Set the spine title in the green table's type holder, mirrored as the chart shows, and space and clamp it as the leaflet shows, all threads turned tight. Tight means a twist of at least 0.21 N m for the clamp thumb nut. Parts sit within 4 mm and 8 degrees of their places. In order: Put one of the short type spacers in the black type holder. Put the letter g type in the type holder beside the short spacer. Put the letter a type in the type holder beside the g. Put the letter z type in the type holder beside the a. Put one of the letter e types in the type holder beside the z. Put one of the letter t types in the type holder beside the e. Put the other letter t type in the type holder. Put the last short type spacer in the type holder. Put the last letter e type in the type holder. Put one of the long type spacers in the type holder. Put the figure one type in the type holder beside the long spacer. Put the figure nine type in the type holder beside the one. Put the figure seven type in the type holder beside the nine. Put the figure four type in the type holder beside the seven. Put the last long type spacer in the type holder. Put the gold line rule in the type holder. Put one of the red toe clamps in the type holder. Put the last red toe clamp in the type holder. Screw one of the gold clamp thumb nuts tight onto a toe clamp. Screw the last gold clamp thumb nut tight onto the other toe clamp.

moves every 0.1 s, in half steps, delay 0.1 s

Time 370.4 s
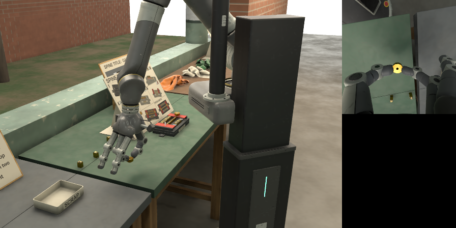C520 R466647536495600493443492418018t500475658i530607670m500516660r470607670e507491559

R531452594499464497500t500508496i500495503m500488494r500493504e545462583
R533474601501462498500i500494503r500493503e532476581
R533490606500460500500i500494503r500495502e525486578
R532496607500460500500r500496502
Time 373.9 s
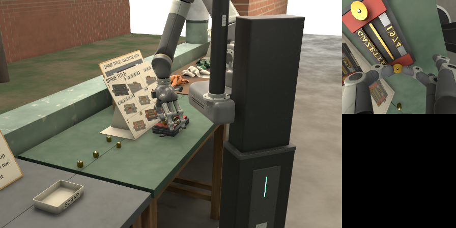C520 R497651629504600494552492415018t500475658i530595676m500516661r470595676e531491625

R496504498500600500500
R496504498500604500500
R496502498500594500500
R497502501498558499500
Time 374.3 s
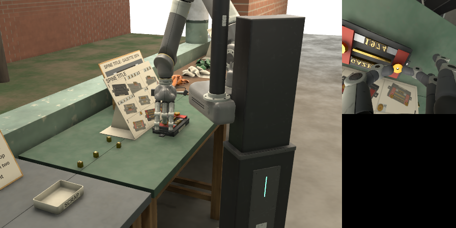C520 R496651629499600493484493401018t500475658i530595676m500516661r470595676e530490622

hold
R498502499500502500500
hold
hold
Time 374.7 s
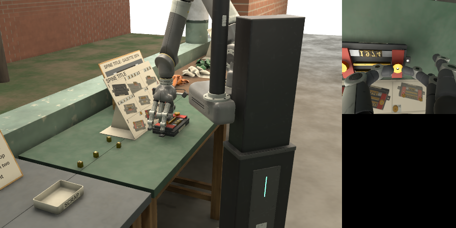C520 R496651629497600493460492409018t500475658i530595676m500516661r470595676e529489621

R499508502t500506497m500490495
R498514504499500502500t500502499m500497498
R498514504t500499500m500500501
R498512504t500497501m500501501
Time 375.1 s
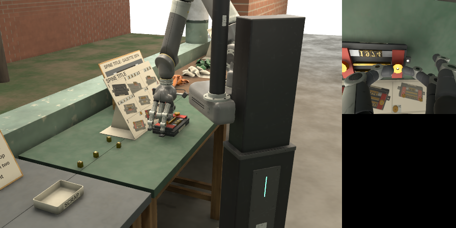C520 R496651629497600493460492409018t500475657i530595676m500517660r470595676e529490622

R502512510503500499500t500496501m500503501
R502512520505500498500t500495501m500504502
R489510535t500494500i500514492m500511502r500515492
R474510539t500497500i500517491m500509502r500520489
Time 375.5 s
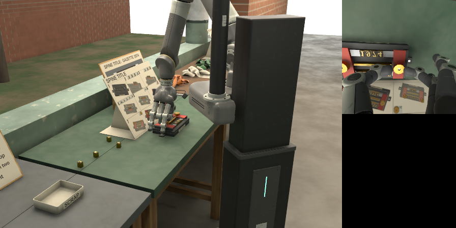C520 R496652630497600494460494408027t500472658i530595676m500523658r470595676e528490621

R466508498t500499500i500519488m500505501r500519488
R469502450i500515489m500501500r500515489
R502498451i500512490m500498500r500511491
R538500482i500508493m500496499
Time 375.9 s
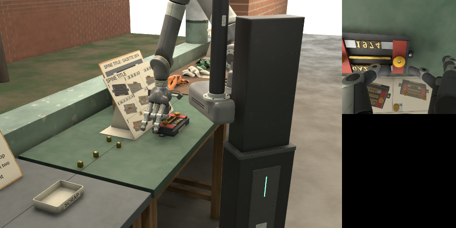C520 R490654629498600495460494409039t500469657i530616664m500531661r470617663e524492620

R554502482t500502500i500505496r500504497
R548500469t500504500i500502499
R538498503i500501499
R528500551t500505499e524502526
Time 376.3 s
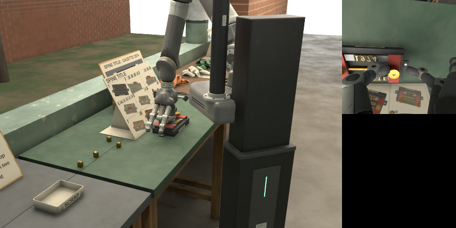C520 R499653625497600495460494408037t500468659i530625657m500528660r470625657e526489619

R498502549t500502499e507508518
R464500517t500500499i500501500e485510504
R451498518t500499500e481510503
R454500530e486512507
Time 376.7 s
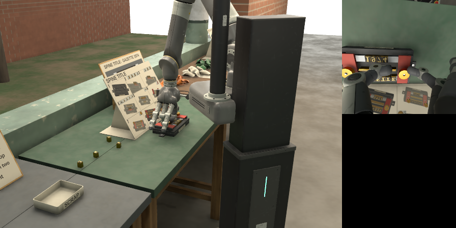C520 R499653631497600495460494408036t500471658i530625656m500531661r470625657e528490622

R463502495m500496499
R470500448m500496499
R501498452m500499500
R538500484
